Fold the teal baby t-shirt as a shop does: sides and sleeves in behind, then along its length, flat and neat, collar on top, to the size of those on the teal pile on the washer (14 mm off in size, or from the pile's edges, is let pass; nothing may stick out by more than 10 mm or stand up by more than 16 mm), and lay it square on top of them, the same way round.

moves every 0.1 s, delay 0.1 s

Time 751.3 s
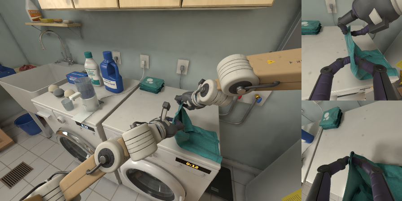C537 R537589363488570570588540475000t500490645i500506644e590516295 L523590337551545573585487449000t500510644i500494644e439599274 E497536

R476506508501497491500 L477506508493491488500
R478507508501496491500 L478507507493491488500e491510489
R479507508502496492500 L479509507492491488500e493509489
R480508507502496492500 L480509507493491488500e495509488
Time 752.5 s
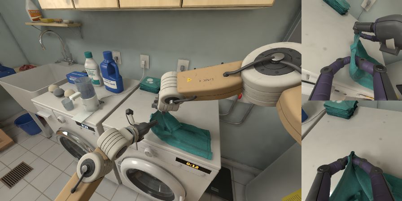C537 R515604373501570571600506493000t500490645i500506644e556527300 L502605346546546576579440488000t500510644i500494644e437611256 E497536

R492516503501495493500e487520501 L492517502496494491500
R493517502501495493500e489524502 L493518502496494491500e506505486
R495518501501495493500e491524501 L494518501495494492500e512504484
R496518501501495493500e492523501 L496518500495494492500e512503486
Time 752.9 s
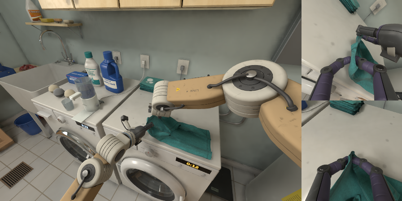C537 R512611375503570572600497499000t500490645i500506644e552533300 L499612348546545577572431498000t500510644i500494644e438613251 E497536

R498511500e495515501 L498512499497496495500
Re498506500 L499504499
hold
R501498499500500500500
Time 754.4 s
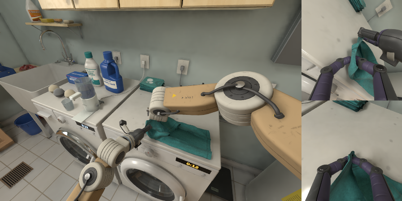C537 R511616375504569572600492502000t500490645i500506644e549539301 L497616348545545577568427504000t500510644i500494644e440614247 E497536

R496508500500500505500e506514502 L495506500503505509500
R498507501500500506500 L496505500504507512500
R499504501500501507500 L497503500505508513500
R499501500500501507500t500511495i500485492 L498500500505509513500t500489495i500514493
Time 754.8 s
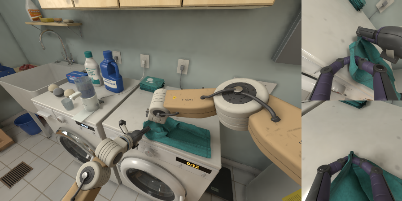C537 R509619376499570572600499502000t500490645i500506644e551543301 L495619348544548576577436495000t500510644i500494644e436614249 E497536

R499499499500500507500t500500499i500499499 L497499500504509513500t500500499i500500499
R498498499500500506500t500493501i500510502 L497499500504508514500t500507502i500490503e489493511
R498497499500500506500t500492501i500512502 L497498501505508514500t500509502i500487503
R497497499500500507500t500491501i500513502 L496498501505509514500t500509502i500488503
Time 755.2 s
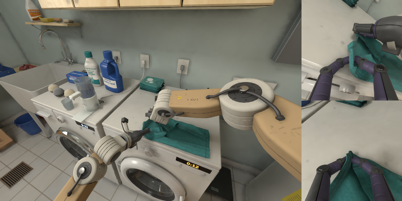C537 R508619376494569572600508501008t500486645i500511645e555544302 L494620349543551574586453481008t500514645i500489645e431613253 E497536

R497497499500500507500t500495501 L496499502505509514500i500493501
R495496500500501507500i500503500 L494499503505509514500t500502500i500497500
R492496501500500506500i500501500 L492499503505508514500
R492497502500500506500 L491499503504507513500
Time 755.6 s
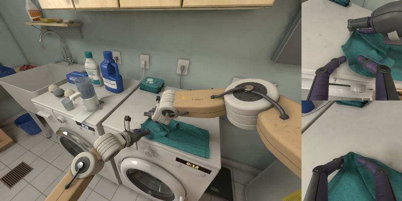C537 R505619377487568572598518500024t500479646i500520646e557544303 L491620350542554573591473467024t500521646i500480647e427611258 E497536

R492497502500500506500 L492498503503506510500
R493496502 L493497502503505508500
R494495502500500502500 L494495501502504505500
R495491500 L495490499501502503500e499496507
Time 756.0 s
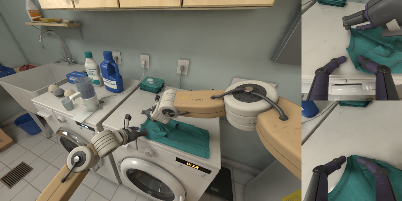C537 R502618378483568572597524500024t500479646i500520646e557545303 L488620352540556572590488459024t500521646i500480647e425609260 E497536

R498485499 L497486498
R501479497 L500480497
R505478496 L504478495
R505484496 L503484496
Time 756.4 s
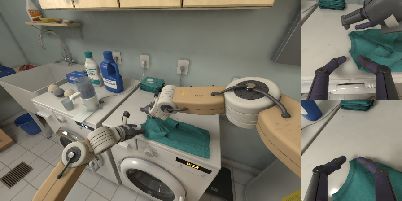C537 R501612378483567572597524500024t500479646i500520646e558540303 L487614351540556572590489458024t500521646i500480647e428609262 E497536

hold
R500498499
hold
B500501499
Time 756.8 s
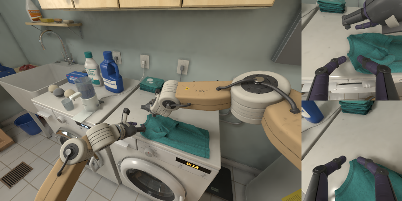C537 R502609378483567572597524500024t500479646i500520646e559539303 L487611351540556572590489458024t500521646i500480647e429609262 E497536

B503505489
B509513472
B514521454
B518527444
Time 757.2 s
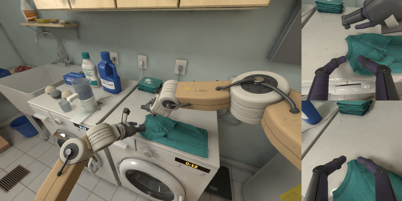C537 R502609378483567572597525500024t500479646i500520646e558540303 L487611351540556572590490458024t500521646i500480647e428608265 E497536

B518527443
L500498498 B515523451
B510516466
hold
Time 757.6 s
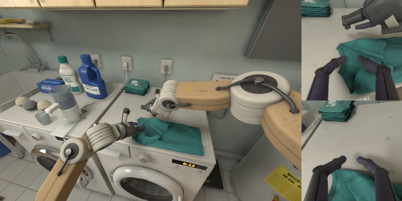C537 R502610377483568572597524500024t500479646i500520646e560539302 L488611350540557572590489458024t500521646i500480647e430608262 E497536

hold
hold
hold
hold
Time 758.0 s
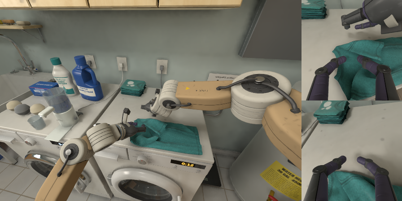C537 R502609378483567572597524500024t500479646i500520646e559539303 L487611351540556572590490458024t500521646i500480647e429609262 E497536

hold
hold
R507497495500494498500 L504499498499502501500
R514496491499489496500 L507500497499503501500
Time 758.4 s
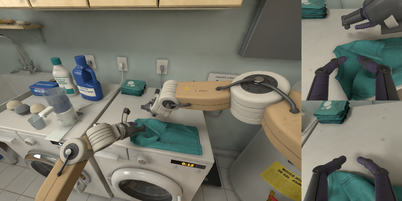C537 R502609377483567572597524501024t500479646i500520646e561539303 L488611351540557572590490458024t500521646i500480647e430608262 E497536

R519496490499487496500 L510501496499504502500
R518496490499486496500 L509501496498504502500
R517496489498486496500 L509500497498504502500
R517495489498486496500 L508501497498505502500
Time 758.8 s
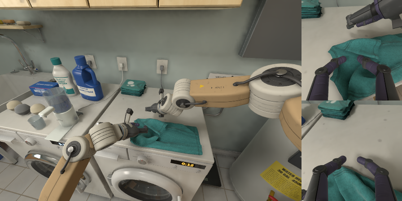C537 R509608373474570567596518519024t500479646i500520646e573534303 L491612349543559568588491453024t500521646i500480647e434608263 E497536

R517496489499486496500 L508501497499505502500
R517496490499486496500 L509501496498504502500
R516496490498486496500 L509501496498504502500
R516496490498486496500 L508500497498504502500
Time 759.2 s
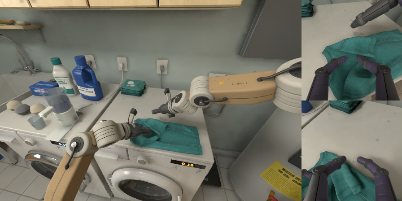C537 R515607369465573559592513538024t500479646i500520646e583530301 L495613348545562564585492448024t500521646i500480647e438606264 E497536

R516496490499486495500 L508501497499504502500
R517496490499486495500 L508501497499504502500
R516496490498486496500 L508501496498504501500
R514496490498487496500 L507500497498504501500
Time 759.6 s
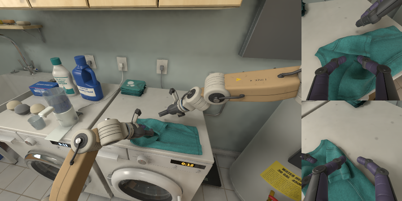C537 R522606365459576550583508556024t500479646i500520646e591528298 L498614347547565560582493443024t500521646i500480647e441605266 E497536

R509497493499492497500 L504499498499503501500
hold
hold
hold
